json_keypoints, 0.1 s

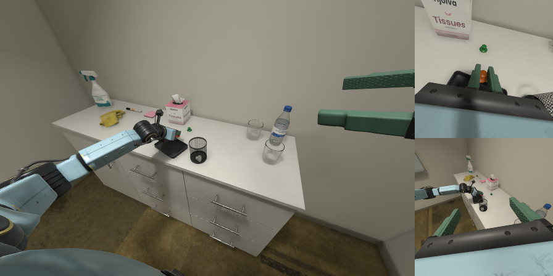R 367 -82 411, 44 84 -31, 90 -40 18, 110. L 586 405 69, 84 -5 -55, -6 -100 0, 16. Camera 101 33 494, 73 30 -62, 38 -93 0
{"right": {"points": [314.8, -183.1, 448.7, 309.0, -55.8, 399.9, 425.8, -108.1, 422.7]}, "left": {"points": [486.1, 410.9, 134.3, 585.3, 386.7, 68.9, 587.5, 422.4, 68.7]}}

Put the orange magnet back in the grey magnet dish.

{"right": {"points": [314.7, -183.0, 448.7, 308.9, -55.7, 399.9, 425.7, -108.0, 422.8]}, "left": {"points": [460.5, 413.0, 134.7, 559.3, 387.6, 69.2, 562.1, 421.3, 69.1]}}
